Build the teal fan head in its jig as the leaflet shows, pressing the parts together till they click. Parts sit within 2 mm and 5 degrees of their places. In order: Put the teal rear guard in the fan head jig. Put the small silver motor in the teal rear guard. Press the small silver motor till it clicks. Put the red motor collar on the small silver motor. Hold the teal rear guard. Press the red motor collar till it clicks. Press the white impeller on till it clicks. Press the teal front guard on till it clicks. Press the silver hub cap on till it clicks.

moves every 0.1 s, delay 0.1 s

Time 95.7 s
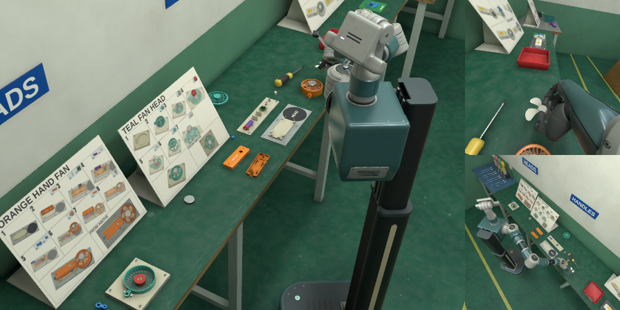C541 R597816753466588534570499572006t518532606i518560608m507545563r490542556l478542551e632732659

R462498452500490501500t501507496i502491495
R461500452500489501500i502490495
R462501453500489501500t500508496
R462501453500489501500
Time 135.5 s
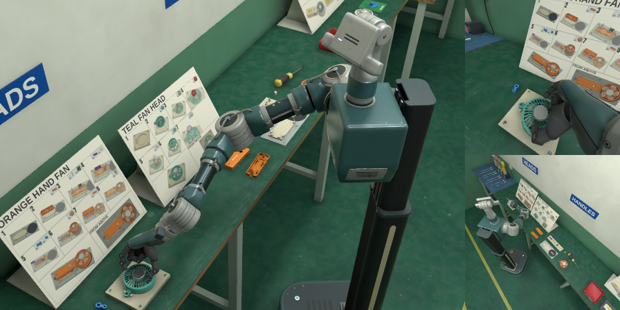C541 R436815494483587454406500535045t515506621i515588622m507544574r490541564l478539558e503760582

R525464518495500502500t499500501r500500502e495491540
R529471520495500502500e498495538
R527479519496500501500
R521487514497499500500
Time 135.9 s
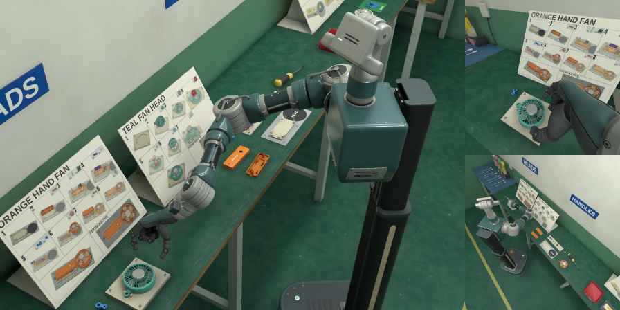C541 R446802502480583449407500535045t514506622i515588622m507544574r490541566l478539559e502758597

R514493509498499500500
R508497503
hold
hold
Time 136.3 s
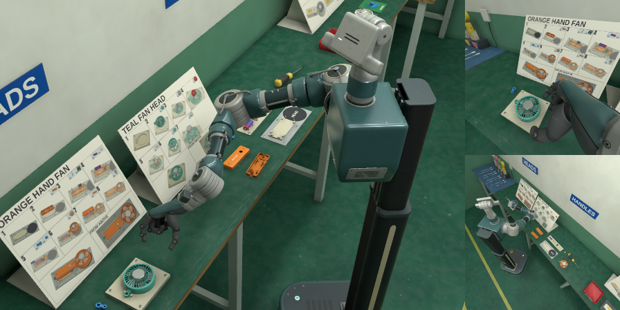C541 R449800504481583447406500535045t514506622i515588622m507544574r490541566l478539559e503758601

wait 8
R501500498
hold
R501500499
hold
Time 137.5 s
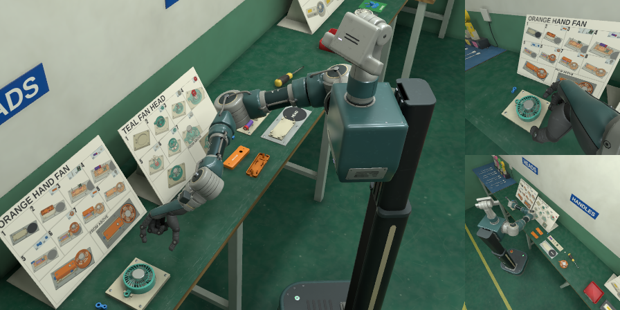C541 R449800504481583447406501535045t514506622i515588622m507544574r490541566l478539559e503758601

hold
hold
hold
hold
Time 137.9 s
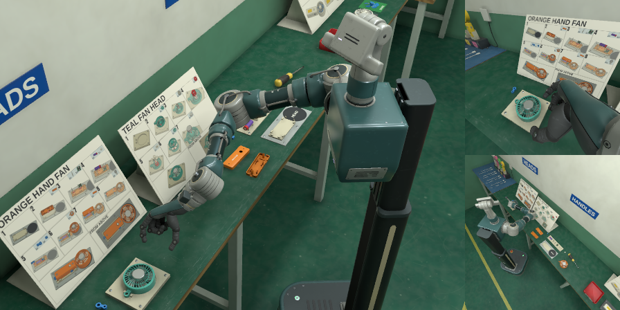C541 R449800504481583447406501535045t514506622i515588622m507544574r490541566l478539559e503758601

hold
hold
hold
hold
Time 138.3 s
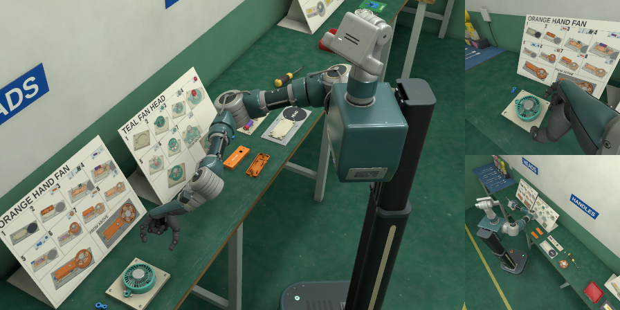C541 R449800504481583447406501535045t514506622i515588622m507544574r490541566l478539559e503758601

done
